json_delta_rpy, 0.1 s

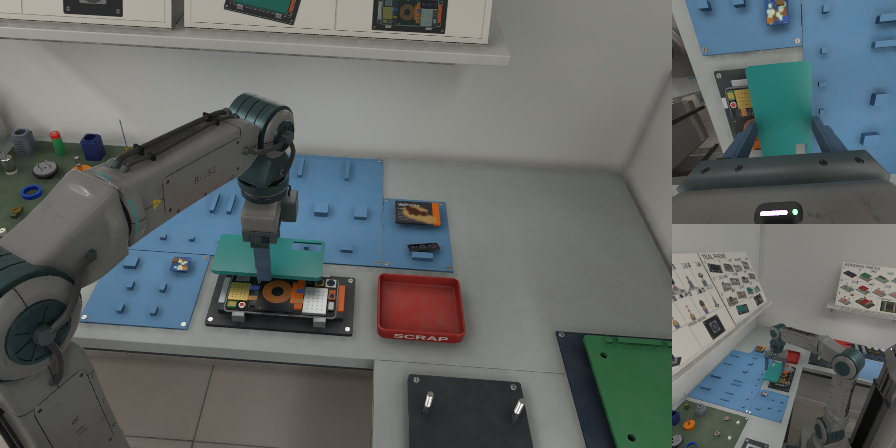R 356 -198 55, 1 0 -100, 99 -17 1, 77. Base. Camera -253 -221 666, 73 -9 -67, -10 -99 3

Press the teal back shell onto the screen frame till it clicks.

{"arm": {"position": {"x": -13.1, "y": -4.4, "z": -2.7}, "grip": 0.61}}
